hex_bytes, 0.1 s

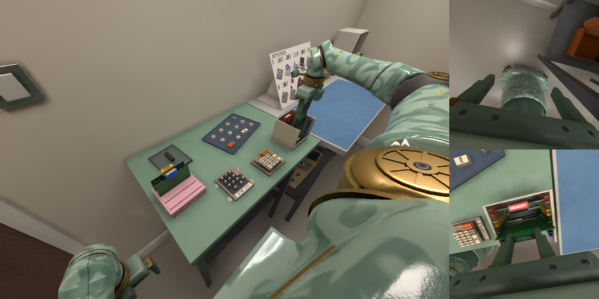R 310 366 586, 0 100 0, 74 0 67, 39. L -238 576 60, 0 100 0, 72 0 69, 110. Base. Head -44 44. Camera 1357, 0 70 72, 100 0 0

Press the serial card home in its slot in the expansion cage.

80C802874800800800BC7800800800800800800000800800800800800
